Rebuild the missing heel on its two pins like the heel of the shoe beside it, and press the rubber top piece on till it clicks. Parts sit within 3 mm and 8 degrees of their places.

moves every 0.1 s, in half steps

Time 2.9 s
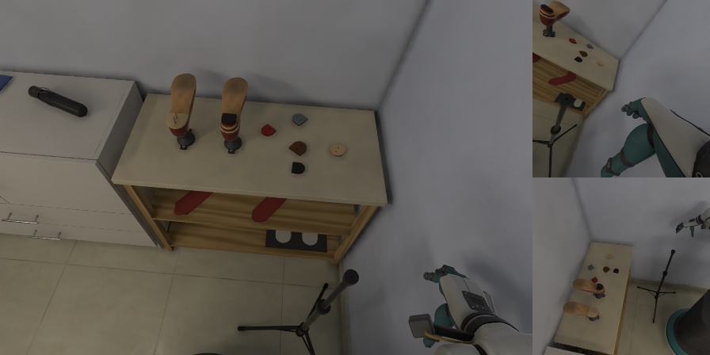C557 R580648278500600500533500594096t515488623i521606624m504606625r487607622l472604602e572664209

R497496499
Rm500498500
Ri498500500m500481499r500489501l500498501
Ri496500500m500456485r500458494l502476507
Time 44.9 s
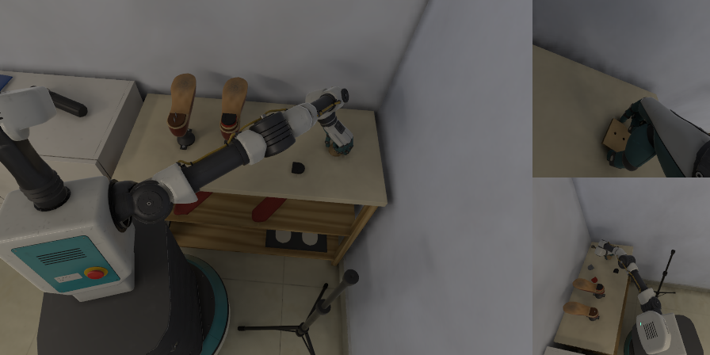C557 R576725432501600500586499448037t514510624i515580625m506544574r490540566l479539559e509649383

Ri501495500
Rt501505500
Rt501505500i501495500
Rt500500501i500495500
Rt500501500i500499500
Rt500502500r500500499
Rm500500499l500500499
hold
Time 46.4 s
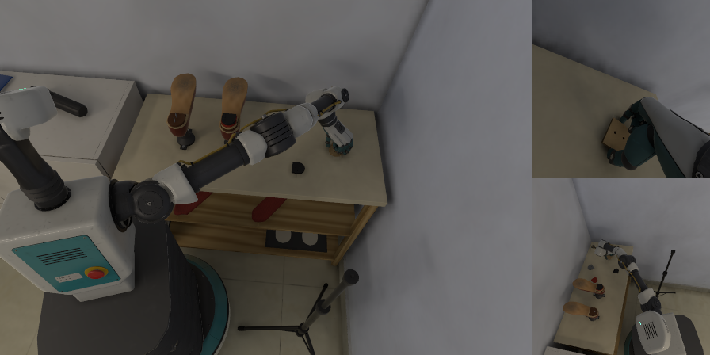C557 R576725432501600500586499448034t515512624i515578625m506544573r491541564l479539559e510649382

R496472495m500500499
R492454496
R466438501497500503500
R436428510493498505500
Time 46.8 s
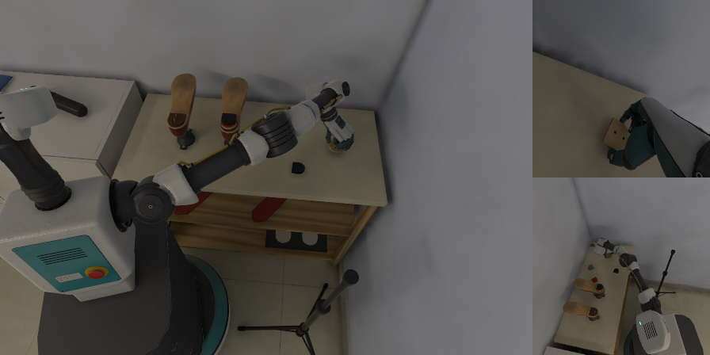C557 R574717432500600499586500448034t515512624i515579625m506544572r491541564l479539559e510646380

R410424515493496505500i500498500
R395424516493494505500
R390426512493494505500
R386430509495492504500
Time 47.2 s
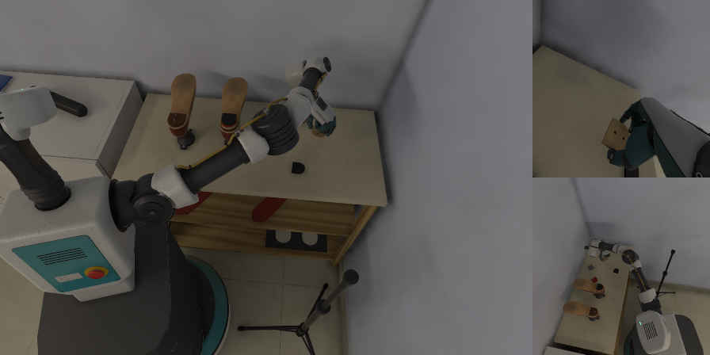C557 R553702436497600494587500452034t515512624i515578625m506544572r491541564l479539559e510636376

R386432507499490504500
R386434502501488504500
R385434499503488503500
R383434495507486502500
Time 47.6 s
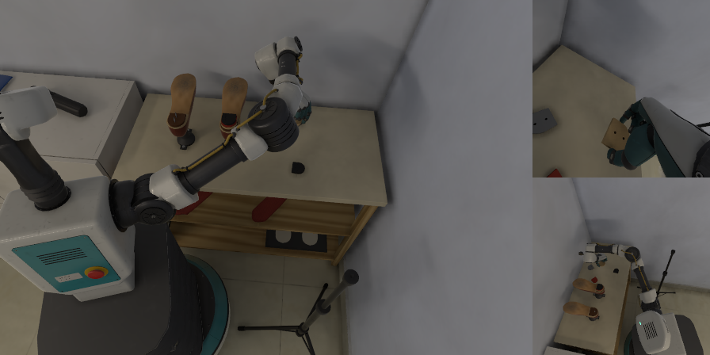C557 R530689438497600495591501459034t515512624i515578625m506544572r491541564l479539559e508627372

R382432491509486501500
R385434486509484501500
R386436483511484502500
R392440483513484502500
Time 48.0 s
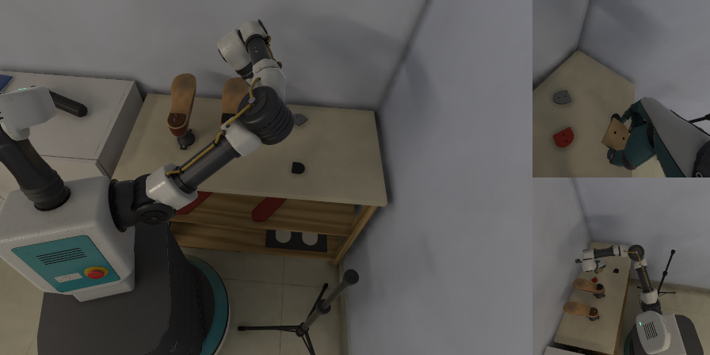C557 R506675436497600502595503470034t515512624i515578625m506544572r491541564l479539559e503615367

R407448484511486502500
R430460487510490503500
R454474491507492502500
R473484495
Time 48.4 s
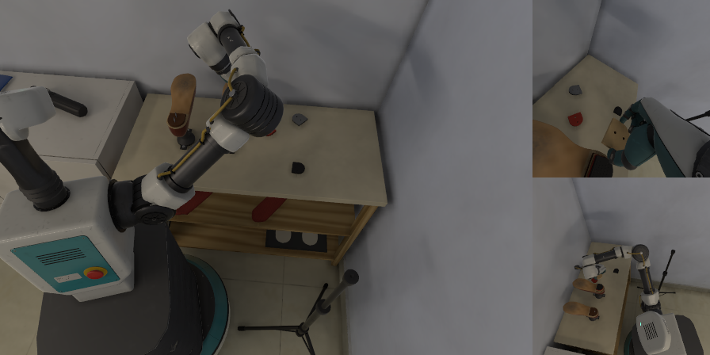C557 R491667434497600509597505478034t515512624i515578625m506544572r491541564l479539559e497605362

R486492496501498502500
hold
R497498499501500502500
R499496498
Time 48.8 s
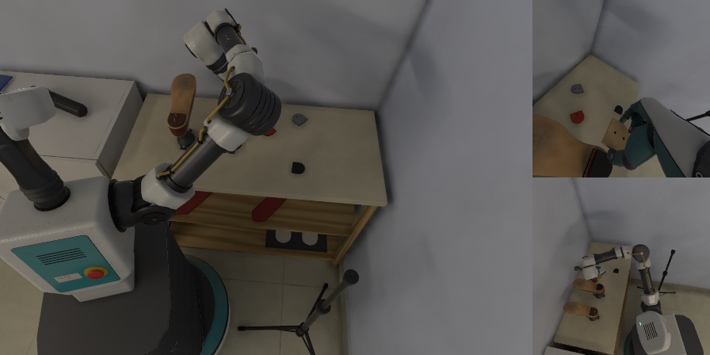C557 R490666434496600509597506478034t515512624i515578625m506544572r491541564l479539559e496604362

B500501501
B499508510
B498519527
B496532544
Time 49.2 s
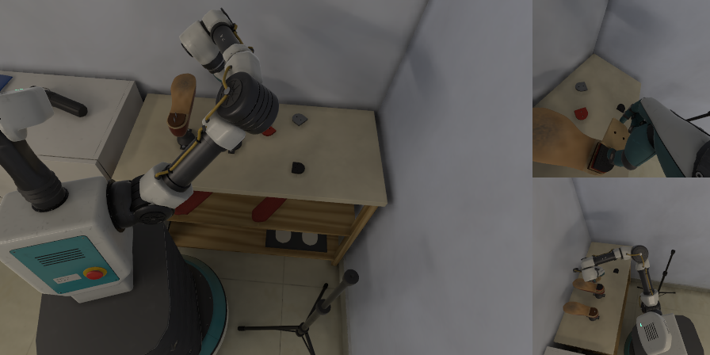C557 R483667436495599509598507482034t515512624i515578625m506544572r491541564l479539559e490604364

B494540555
B494542558
B495538553
B496529541
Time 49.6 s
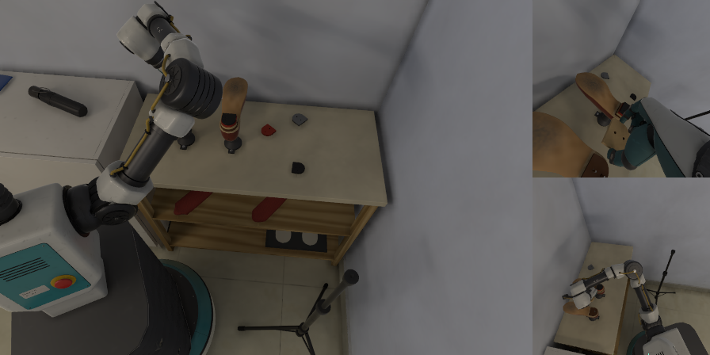C557 R443665441495600508600505498034t515512624i515578625m506544572r491541564l479539559e465604372

B498516523
hold
hold
hold
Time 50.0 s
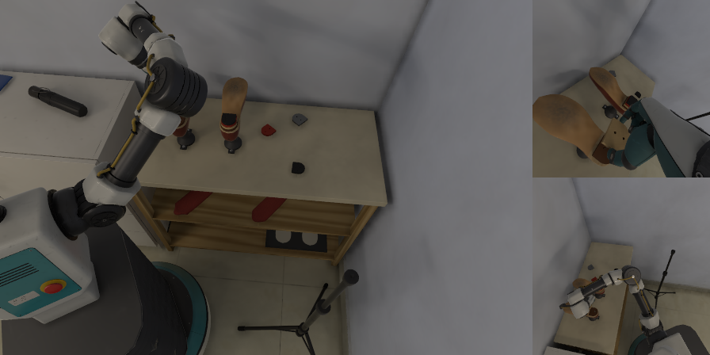C557 R436666442494599508600506502034t515512624i515578625m506544572r491541564l479539559e460605374

hold
hold
hold
hold
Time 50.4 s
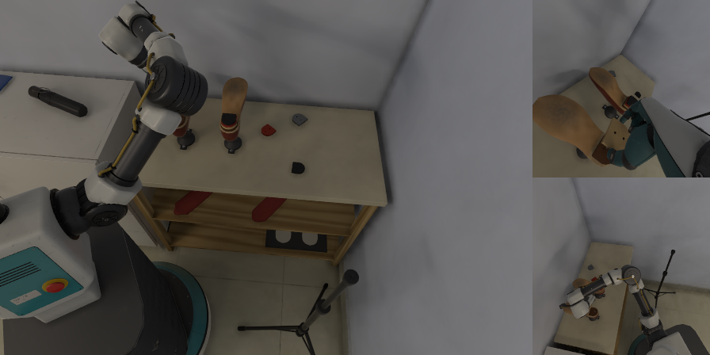C557 R436666442494599508600506502034t515512624i515578625m506544572r491541564l479539559e459604374

hold
hold
hold
R494508483497504499500
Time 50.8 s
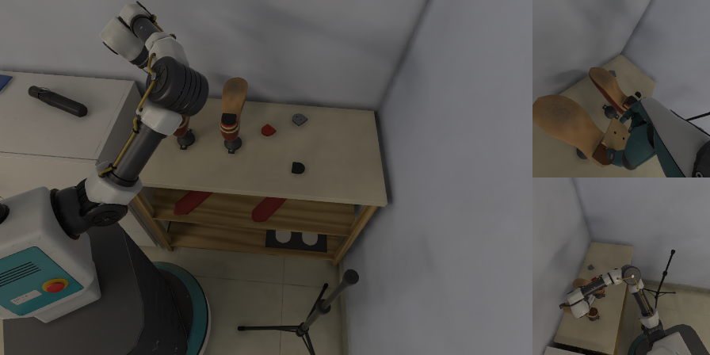C557 R436666442494599508600506502034t515512624i515578625m506544572r491541564l479539559e459605374

R489522468494506496500
R486536454494510494500
R483542447493512492500
R484538450492510494500
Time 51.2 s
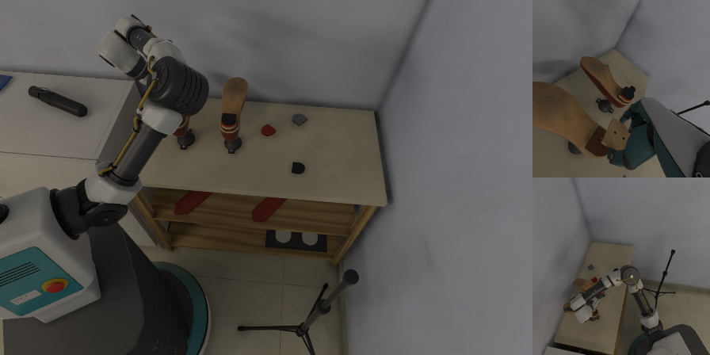C557 R434674434498600504600502496034t515512624i515578625m506544572r491541564l479539559e459605375

R488530460492508496500
R493518473495506498500
R494510483
hold
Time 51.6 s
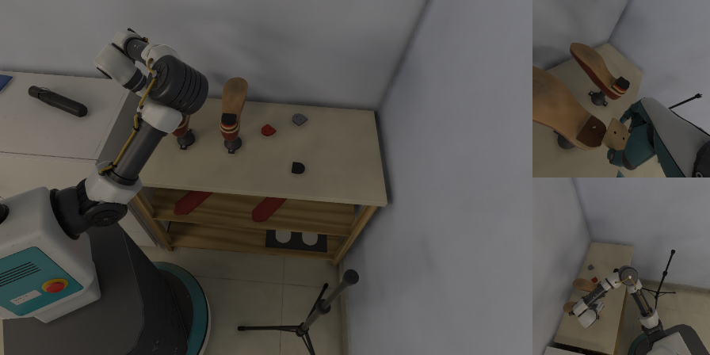C557 R432679428500600500600500491034t515512624i515578625m506544572r491541564l479539559e459606377

hold
R499496496
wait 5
R499496498
R500498500
R501498502
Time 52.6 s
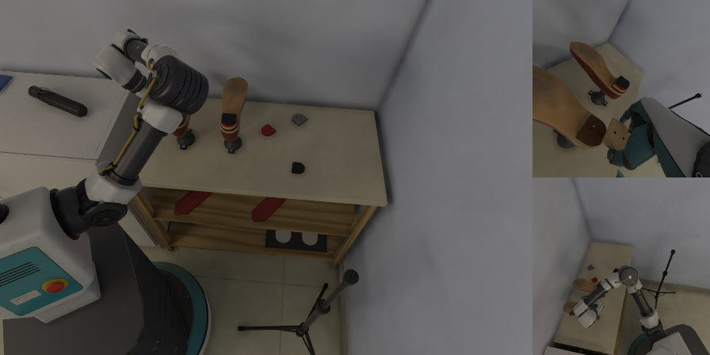C557 R432679428500600500600500491034t515512624i515578625m506544572r491541564l479539559e459606377

hold
hold
R499496496
R499496498
R499496509
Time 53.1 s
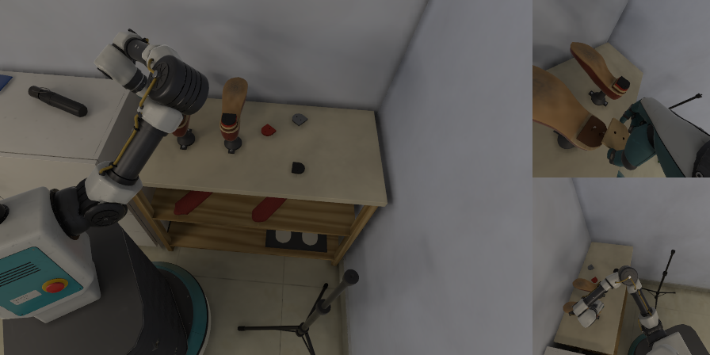C557 R432679428500600500600500492034t515512624i515578625m506544572r491541564l479539559e459607377

R499498522
R498500530
R499502532501498497500
R499504528
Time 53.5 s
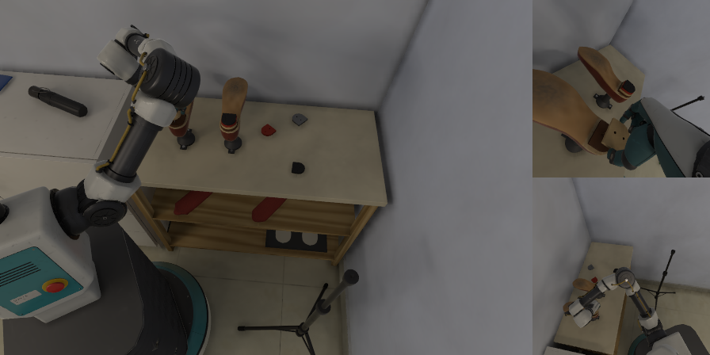C557 R432680435501600500600499492034t515512624i515578625m506544572r491541564l479539559e455605380

R500504517
R500506506
R500506500
R499506498
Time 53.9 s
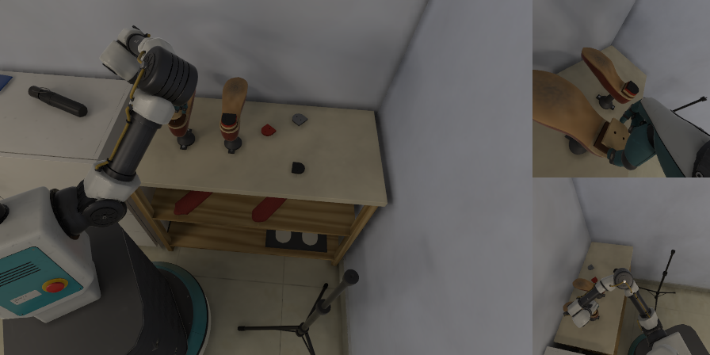C557 R433682437501600500600499492034t515512624i515578625m506544572r491541564l479539559e453605382

R499506496
R499506496
R499506498
R499502498
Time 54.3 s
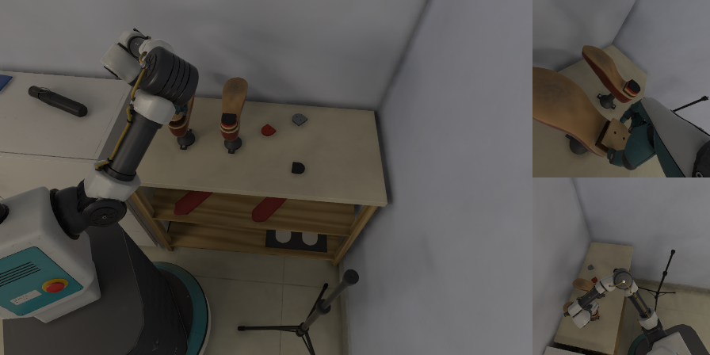C557 R433684437501600500600499492034t515512624i515578625m506544572r491541564l479539559e453606383

hold
hold
R499502496
R499510496
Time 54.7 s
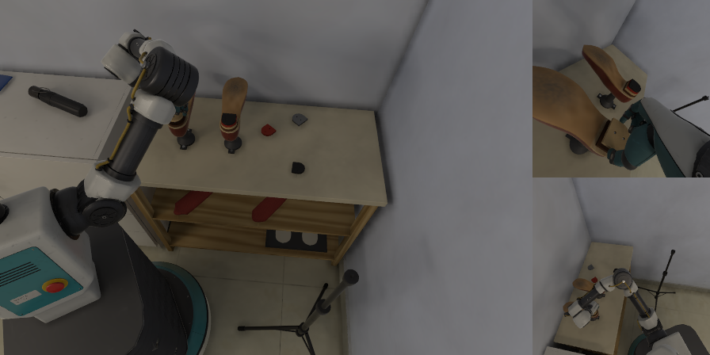C557 R433685437501600500600499492034t515512624i515578625m506544572r491541564l479539559e454606383

R499514498
R497512499
R497508497
R499504496
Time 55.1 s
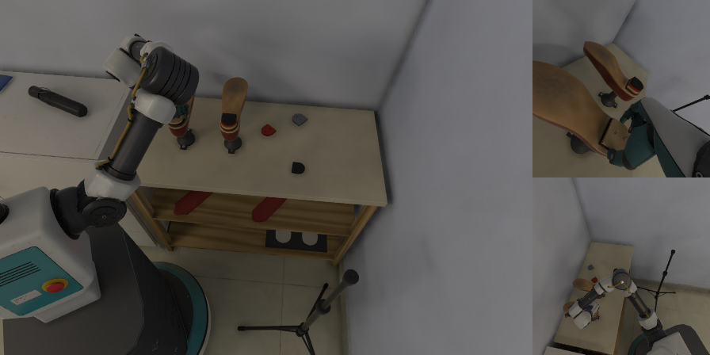C557 R432688437501600500600499492034t515512624i515578625m506544572r491541564l479539559e453607385

hold
R499498498
hold
hold
Rt500501500i501499500
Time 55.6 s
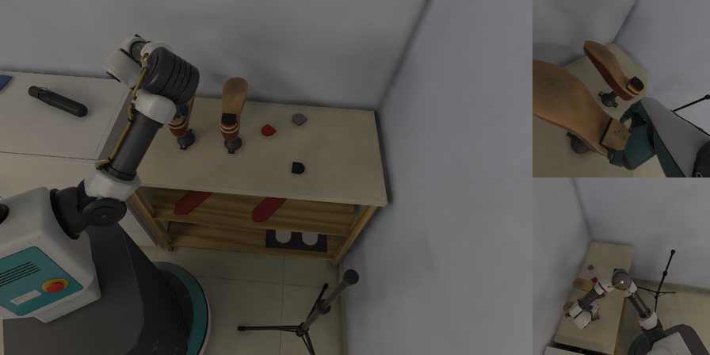C557 R433688437501600500600499492034t515512624i515578625m506544572r491541564l479539559e453607385

Ri500499500
Rt500499500i500501500
Rt500497500i500503500
Rt500494500i500506500
Rt500496500i500506500m500500501r500500501
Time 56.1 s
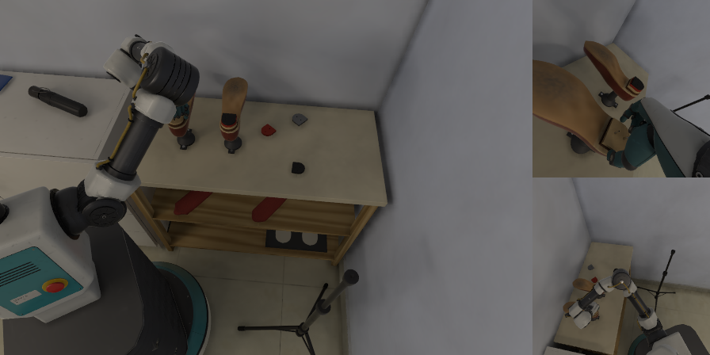C557 R433688437501600500600499492038t514509624i515582625m506544572r491541564l479539559e453607385

Rm500500502l500500501
hold
R499494496
R499476496
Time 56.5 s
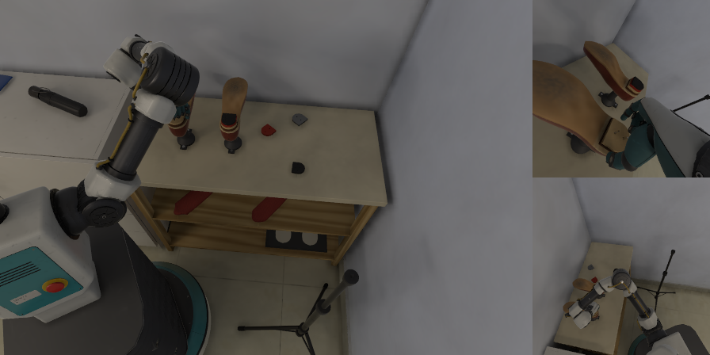C557 R433688437501600500600499492042t515507624i515585625m506544574r491541565l478539559e454607385

R497454499501498502500
R490430508508490506500
R480412520516478509500
R471400532524468513500r500499501
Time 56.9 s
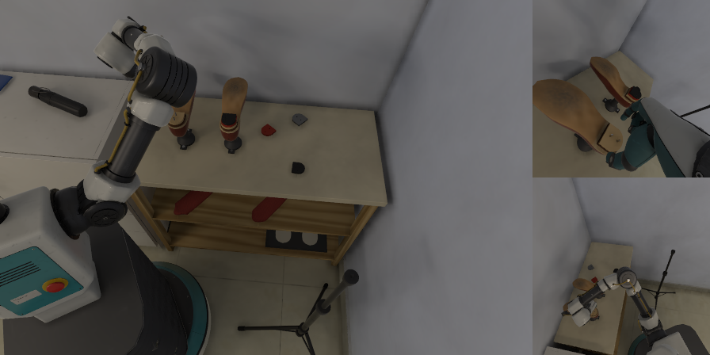C557 R430673440496600508600504503042t515507624i515585625m506544574r491541565l478539559e454602378

R463400541527460516500
R462406541529458517500
R465414540529460517500
R473430531524466513500
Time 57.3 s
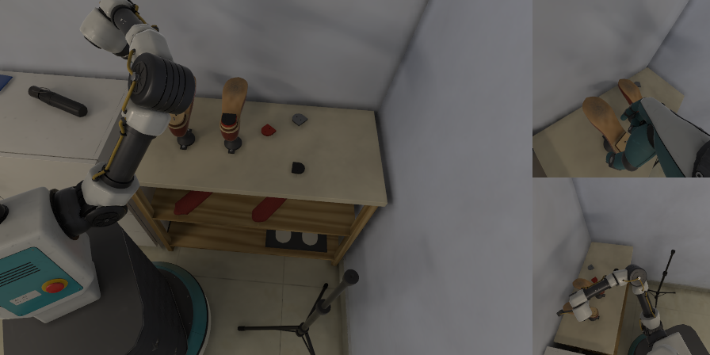C557 R422654450480595524594512533042t515507624i515585625m506544574r491540566l478539559e455597367

R480448522519476510500
R486466514511484507500
R492480507506492504500
hold
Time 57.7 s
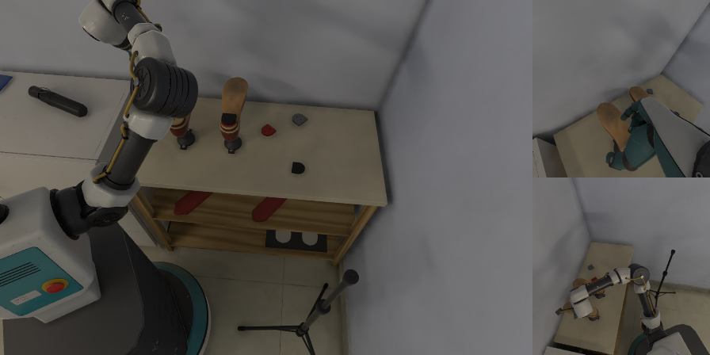C557 R419648453473592528589513543042t515507624i515585625m506544574r491540566l478539559e456597364

R497494497503500501500
hold
hold
B500499499
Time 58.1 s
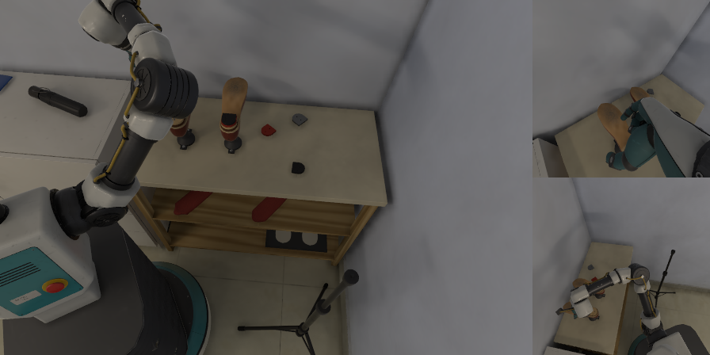C557 R419648453473592529589513543042t515507624i515585625m506544574r491540566l478539559e457597364

R499498498 B498495490
B496486473
B493478456
B491472445
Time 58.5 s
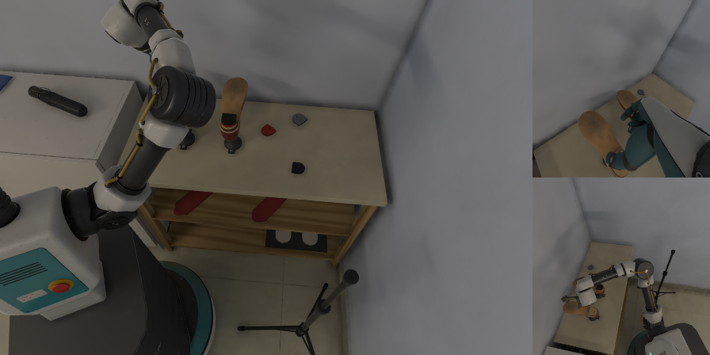C557 R440648449476592531593513534042t515507624i515585625m506544574r491540566l478539559e467598359

B490470442
B491473448
B493480460
B496490479
